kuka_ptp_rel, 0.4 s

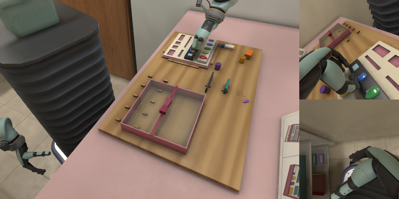R joints -28 13 -19 64 -143 1 -79, 135 -235 552, 67 57 -47, -5 -60 -80, 81, tips 13 -10 103, 18 89 104, 3 90 105. L joints 25 74 -45 84 142 -74 -59, 363 383 853, -18 -6 -98, -25 97 -2, 10, tips 15 -23 90, 14 -56 91, 5 -36 62. Torso joints 313. Base. Camera 661 -176 1255, -47 48 -74, 74 68 -2

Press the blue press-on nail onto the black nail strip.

L: PTP_REL {A1 -1.95, A2 0.24, A3 0.25, A4 1.62, A5 -1.03, A6 1.96, A7 -0.84}
L: GRIP(10.1)
